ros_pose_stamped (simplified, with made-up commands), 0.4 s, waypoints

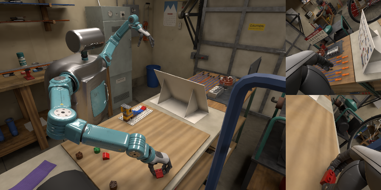R 599 -394 29, 0 0 -100, 87 50 0, 25, tips 16 26 124, 24 67 125, 6 67 125. L 347 478 407, 0 0 -100, -100 0 0, 96, tips 15 12 123, 21 -106 124, 4 -106 125. Base. Camera 638 -896 657, -20 87 -45, 97 22 1
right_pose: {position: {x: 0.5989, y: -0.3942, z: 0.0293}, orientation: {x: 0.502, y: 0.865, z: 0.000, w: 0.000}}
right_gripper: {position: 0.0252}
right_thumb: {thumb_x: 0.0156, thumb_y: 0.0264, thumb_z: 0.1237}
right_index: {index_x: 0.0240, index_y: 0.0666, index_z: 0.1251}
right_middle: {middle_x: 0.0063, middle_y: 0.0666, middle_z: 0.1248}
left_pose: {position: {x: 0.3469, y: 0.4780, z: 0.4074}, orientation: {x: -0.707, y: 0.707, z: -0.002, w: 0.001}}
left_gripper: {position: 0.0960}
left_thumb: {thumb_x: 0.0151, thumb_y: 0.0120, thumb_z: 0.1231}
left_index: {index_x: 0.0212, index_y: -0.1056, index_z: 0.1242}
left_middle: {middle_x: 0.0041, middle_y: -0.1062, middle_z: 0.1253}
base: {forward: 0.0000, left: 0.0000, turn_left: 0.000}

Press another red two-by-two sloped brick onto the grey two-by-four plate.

right_pose: {position: {x: 0.5814, y: -0.3625, z: 0.0655}, orientation: {x: 0.461, y: 0.887, z: 0.000, w: 0.001}}
right_gripper: {position: 0.0104}
right_thumb: {thumb_x: 0.0185, thumb_y: 0.0608, thumb_z: 0.1099}
right_index: {index_x: 0.0217, index_y: 0.0478, index_z: 0.1191}
right_middle: {middle_x: 0.0055, middle_y: 0.0487, middle_z: 0.1171}
left_pose: {position: {x: 0.3471, y: 0.4781, z: 0.4071}, orientation: {x: -0.707, y: 0.707, z: -0.002, w: 0.001}}
